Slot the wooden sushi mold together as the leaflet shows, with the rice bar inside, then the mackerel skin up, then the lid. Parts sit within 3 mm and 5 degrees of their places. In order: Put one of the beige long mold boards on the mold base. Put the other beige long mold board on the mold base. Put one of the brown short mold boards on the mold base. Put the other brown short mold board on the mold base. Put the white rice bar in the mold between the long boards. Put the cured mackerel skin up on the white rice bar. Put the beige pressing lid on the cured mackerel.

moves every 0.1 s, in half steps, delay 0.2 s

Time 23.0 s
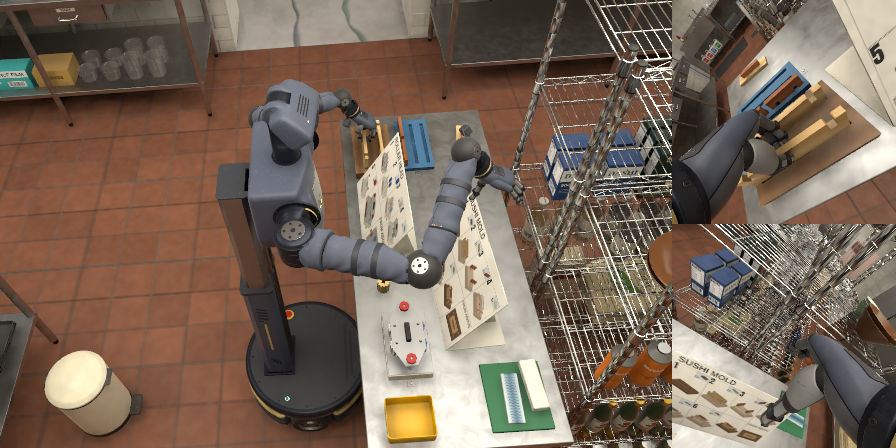C553 R594817512500600500600500503096t515488623i521606624m504606625r487607622l472604602e538801444 L510917672488599504401488497007t515462625i522440624m503441623r490460566l479461560e419857641

L500502496500498498500
L498502496500498496500
L496506496499500494500
L494506497499502492500
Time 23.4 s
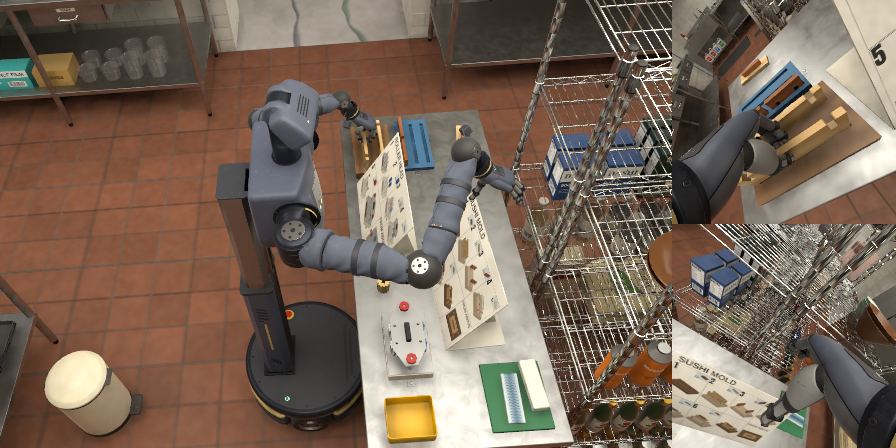C553 R594817512500600500600500503096t515488623i521606624m504606625r487607622l472604602e538801444 L510918671490599503401490495007t515462625i522440624m503440623r490460566l479461560e419858639

L496508498497502492500
L496510500493502495500
L498510502491502495500
L498508504492502497500
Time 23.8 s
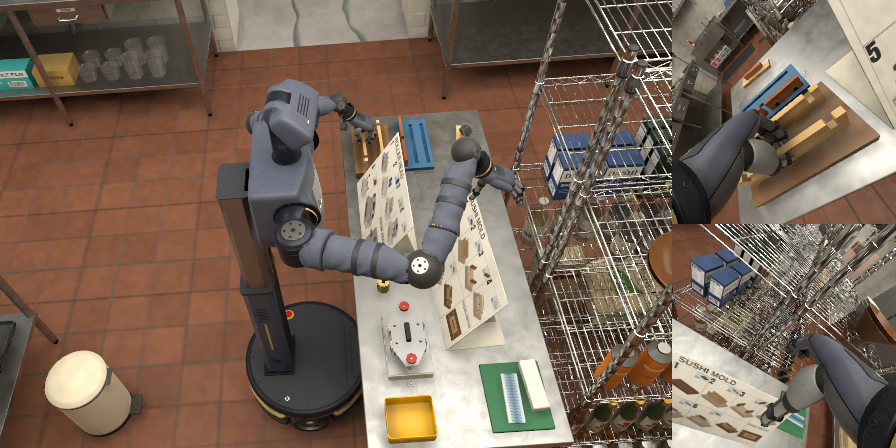C553 R594817512500600500600500503096t515488623i521606624m504606625r487607622l472604602e538801444 L509920671495600501400495497007t515462625i522440624m503441623r490460566l479461560e417860637

L498504502496500498500
hold
hold
hold
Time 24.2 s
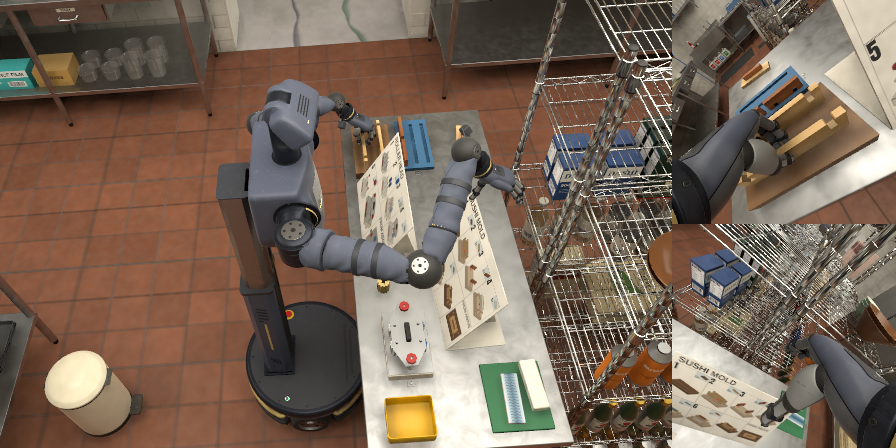C553 R594817512500600500600500503096t515488623i521606624m504606625r487607622l472604602e538801444 L509921671497600497400497498007t515462625i522440625m503441623r490460566l479461560e418860637

Lt499494498i500506498m501507497
Lt500498499i500502499m500502499
Lt500501500i500499500m500499500
L500498500t500501499i500497500m499497500
Lt500502499i500496500m499496500
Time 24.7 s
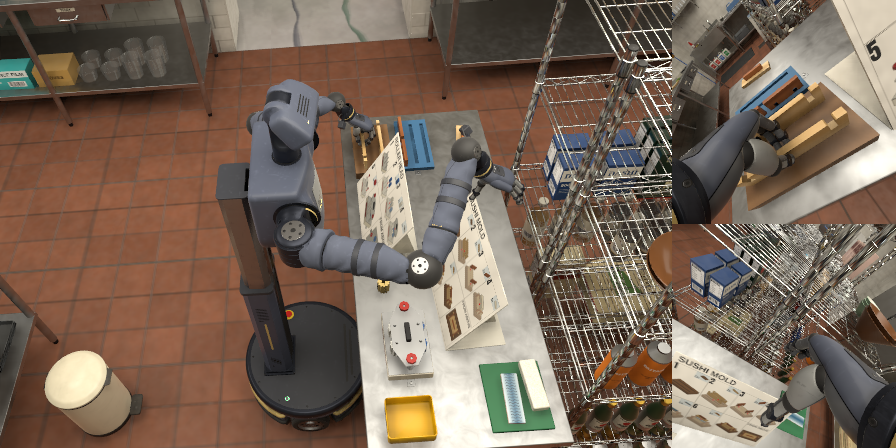C553 R594817512500600500600500503096t515488623i521606624m504606625r487607622l472604602e538801444 L509921671497600497400496497009t515464625i522440624m503441623r490460566l479461560e418860637

L500494500t500503499i500495500m499496500
L500484500t500509500i501493501m501493501
L502472498i501496501m502495502
L510452497t500505500i501500500m503499501
